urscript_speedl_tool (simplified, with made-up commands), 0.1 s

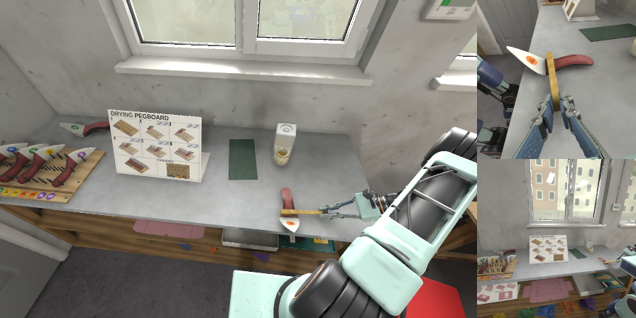R 347 733 355, -82 56 12, 2 -18 98, 13. Base. Head 6 49. Camera 762, 0 75 66, 100 0 0

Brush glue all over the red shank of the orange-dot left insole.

speedl(in_tool([-0.034, -0.008, -0.050, 0.00, 0.00, 0.00]), a=5)
rq_move(237)
set_base([0.000, 0.000, 0.00])
set_head([0.00, 0.00])
